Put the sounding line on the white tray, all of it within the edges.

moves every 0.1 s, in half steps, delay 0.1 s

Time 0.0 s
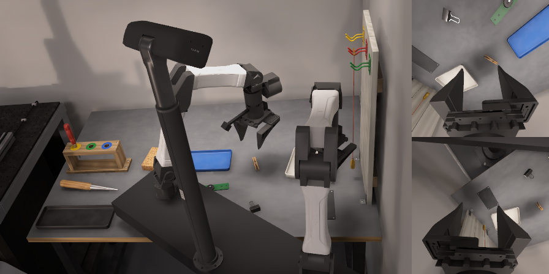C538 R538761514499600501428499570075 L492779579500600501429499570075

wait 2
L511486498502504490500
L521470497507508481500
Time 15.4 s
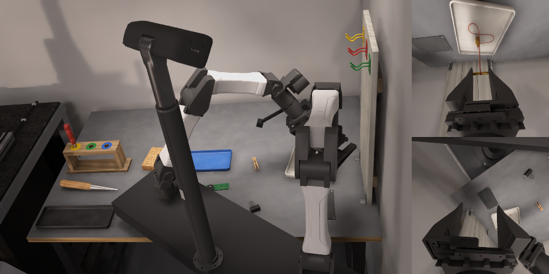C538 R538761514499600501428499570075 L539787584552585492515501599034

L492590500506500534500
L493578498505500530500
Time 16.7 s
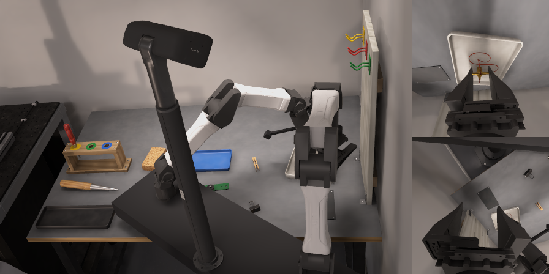C538 R538761514499600501428499570075 L537809584527596496515500599034

L492552497
L493542498
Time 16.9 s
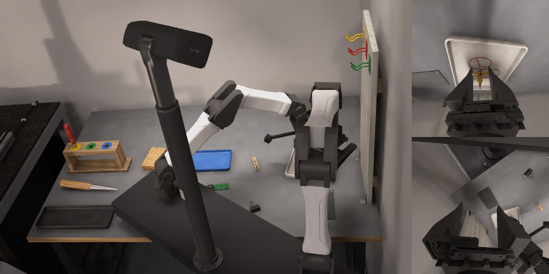C538 R538761514499600501428499570075 L537814584527596496515500599034

L494530500
hold
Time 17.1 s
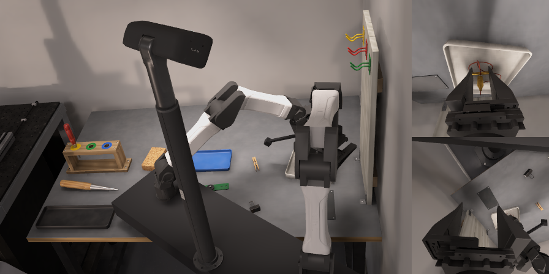C538 R538761514499600501428499570075 L537817584527596496515500599034

hold
hold
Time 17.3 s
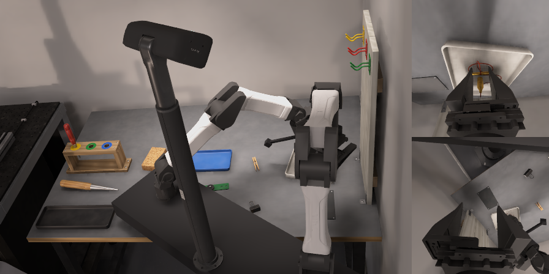C538 R538761514499600501428499570075 L537817584527596496515500599034

L493516498500500503510
L493516498500500503507
hold
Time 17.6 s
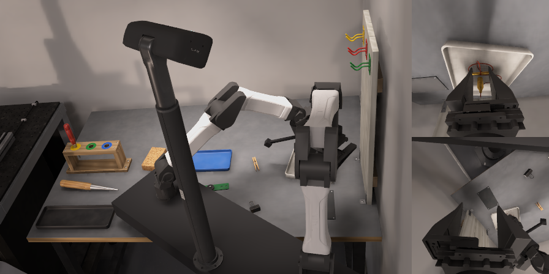C538 R538761514499600501428499570075 L537817584527596496515500599036

hold
L497502500
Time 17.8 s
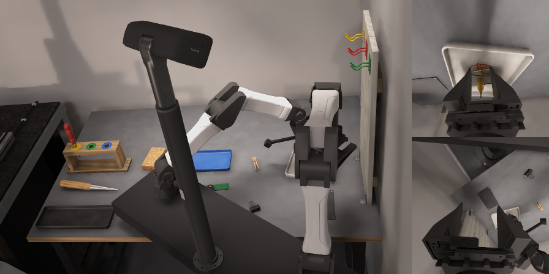C538 R538761514499600501428499570075 L536818584527596496515500599041

L497480500
L494450500500500503509
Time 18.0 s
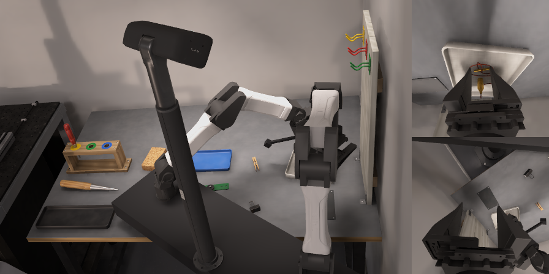C538 R538761514499600501428499570075 L536818584527596496515500599041

L493416501
L490386504503502497521
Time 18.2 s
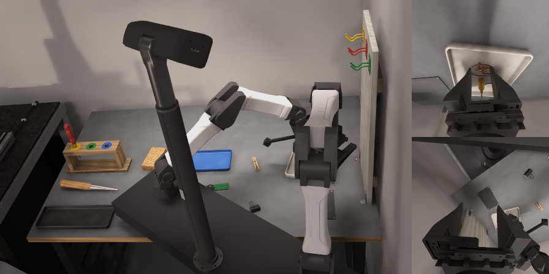C538 R538761514499600501428499570075 L535816584524597495515501599047

L484368506
L477372510503500492507
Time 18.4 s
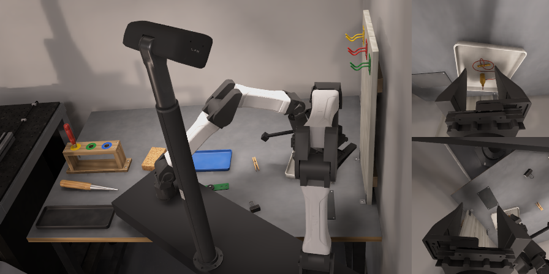C538 R538761514499600501428499570075 L533808583522597495515502599068

L470392511
L472426511
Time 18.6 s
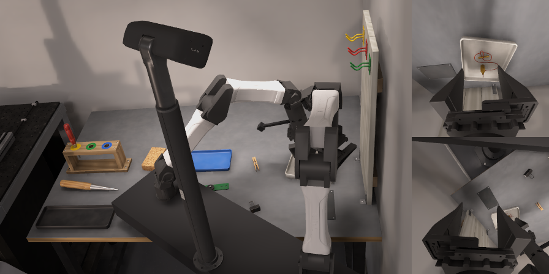C538 R538761514499600501428499570075 L531796584524597495516501599075

L478464506
L487488501
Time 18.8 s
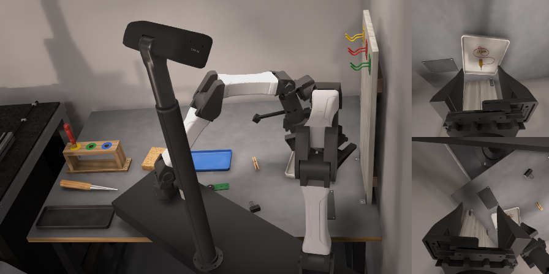C538 R538761514499600501428499570075 L529788585526596496515500599075

hold
hold
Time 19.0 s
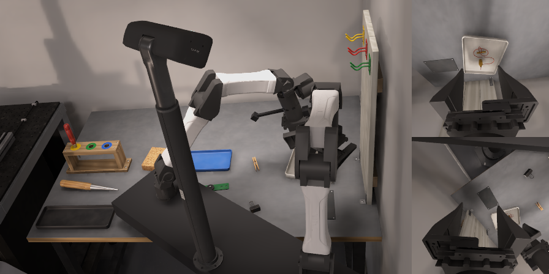C538 R538761514499600501428499570075 L528787585526597496515500599075

hold
hold
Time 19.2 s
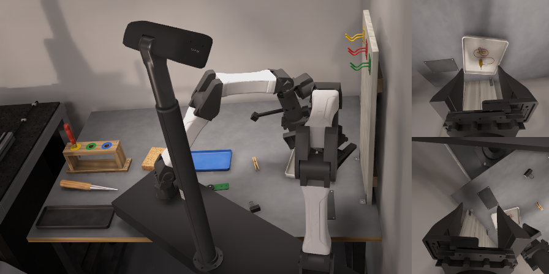C538 R538761514499600501428499570075 L528787585526597496515500599075

hold
hold
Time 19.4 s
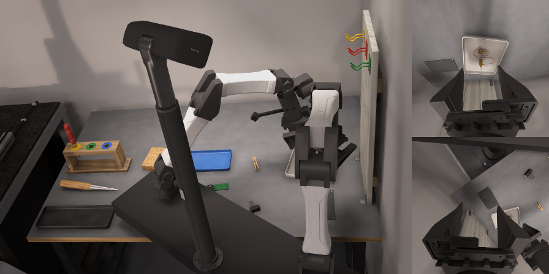C538 R538761514499600501428499570075 L528787585526597496515500599075

hold
hold
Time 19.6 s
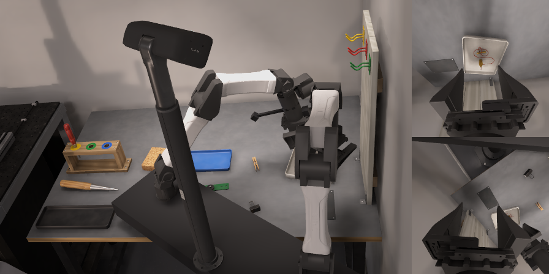C538 R538761514499600501428499570075 L528787585526597496515500599075

hold
hold
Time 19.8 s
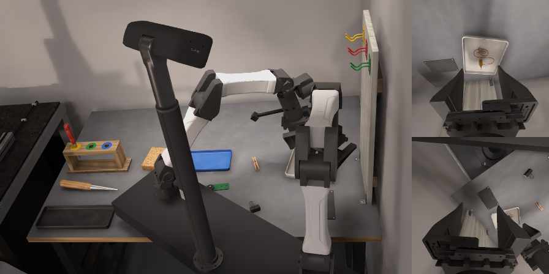C538 R538761514499600501428499570075 L528787585526597496515500599075

done
